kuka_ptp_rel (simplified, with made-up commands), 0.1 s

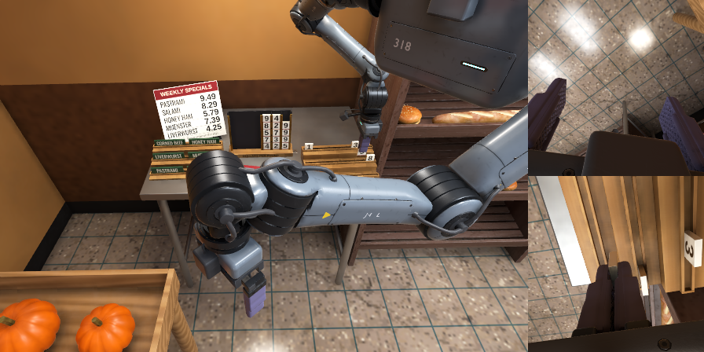R joints -46 55 -82 110 52 -37 -95, -189 -258 127, -1 0 -100, -62 -79 0, 7. L joints 38 -16 -20 75 0 -115 25, 568 -3 391, 0 0 -100, 0 -100 0, 94. Torso joints 669. Base. Camera 696 232 857, -47 -57 -68, -76 65 -2

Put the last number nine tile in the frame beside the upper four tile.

R: PTP_REL {A1 -0.32, A2 4.11, A3 0.20, A4 2.50, A5 -0.81, A6 0.70, A7 1.82}
R: GRIP(0.0)
